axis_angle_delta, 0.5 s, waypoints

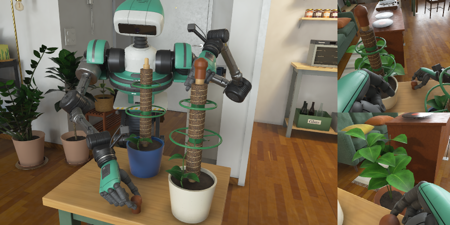R 735 26 38, 10 67 -74, 99 -15 -1, 20, tips 15 21 125, 15 69 126, 6 44 74, -10 40 66, -21 39 60. L 503 189 338, -2 -48 -87, -100 4 0, 42, tips 15 -7 125, 15 -86 126, 7 -43 74, -10 -40 66, -21 -39 60. Base. Camera 1390 81 516, -95 5 -30, 4 100 4

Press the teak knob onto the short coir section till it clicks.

right position: 0.0 0.0 1.3; gripper: 0.4; thumb: 0.1 1.3 -0.3; index: 0.2 -1.4 -0.4; middle: 0.0 0.0 -0.5; ring: 0.0 0.0 -0.5; little: 0.1 0.1 -0.4
left position: 0.0 0.0 0.0; gripper: 4.3; thumb: 0.0 0.0 0.0; index: 0.0 0.0 0.0; middle: 0.0 -0.1 0.0; little: 0.0 0.0 0.0
base: 0.0 0.0 0.0
